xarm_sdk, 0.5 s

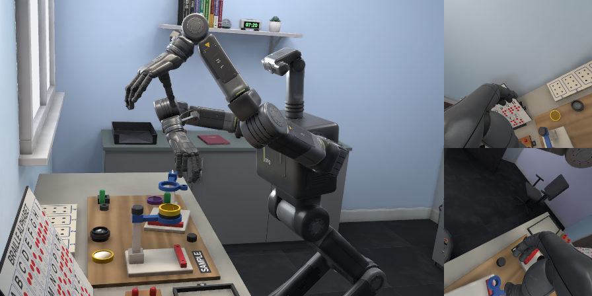R 436 49 191, 2 1 -100, -27 96 0, 44, tips 15 17 125, 24 77 126, 6 76 125, -10 40 66, -22 39 59. L 595 179 443, 0 0 -100, -100 0 0, 96, tips 15 12 123, 21 -106 124, 4 -106 125, -13 -107 122, -28 -104 102. Base. Camera 973 1408 669, -42 -87 -25, -91 41 7
right.set_servo_cartesian([435.6, 48.9, 191.5, 179.9, 1.2, -164.1])
right.set_gripper_position(391)
right.move_thumb(14.9, 17.1, 124.5)
right.move_index(23.7, 76.6, 125.6)
right.move_middle(6.3, 76.0, 125.2)
right.move_ring(-10.1, 40.1, 65.7)
right.move_little(-21.5, 39.3, 59.4)
left.set_servo_cartesian([595.3, 179.2, 442.9, -180.0, 0.0, -89.9])
left.set_gripper_position(850)
left.move_thumb(15.1, 12.0, 123.1)
left.move_index(21.1, -105.7, 124.2)
left.move_middle(4.0, -106.2, 125.3)
left.move_ring(-12.5, -106.9, 121.5)
left.move_little(-28.1, -104.4, 102.2)
base.move(0.0, 0.0, 0.0)

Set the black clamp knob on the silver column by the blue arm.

right.set_servo_cartesian([435.6, 97.2, 159.7, 180.2, 0.8, -184.3])
right.set_gripper_position(393)
right.move_thumb(15.0, 16.4, 124.5)
right.move_index(23.7, 76.8, 125.6)
right.move_middle(6.3, 76.1, 125.1)
right.move_ring(-10.1, 40.1, 65.9)
right.move_little(-21.4, 39.3, 59.6)
left.set_servo_cartesian([595.2, 179.3, 443.0, -180.0, 0.0, -89.9])
base.move(-0.1, 0.1, 0.0)
